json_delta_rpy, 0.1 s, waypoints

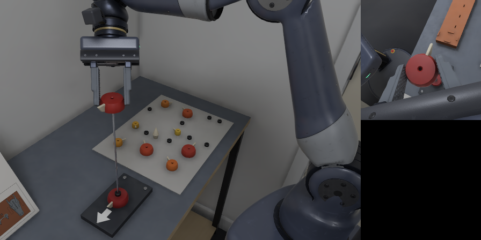R 401 312 325, -58 30 -76, 47 88 -2, 47. Base. Camera -69 516 661, 62 -51 -60, -58 -81 8

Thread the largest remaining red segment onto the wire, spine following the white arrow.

{"arm": {"position": {"x": 0.3, "y": 0.0, "z": -27.3}, "rotation": {"roll": 0.3, "pitch": 0.0, "yaw": -0.3}, "grip": 0.34}, "base": {"forward": 0.0, "left": 0.6, "turn_left": 0.0}}
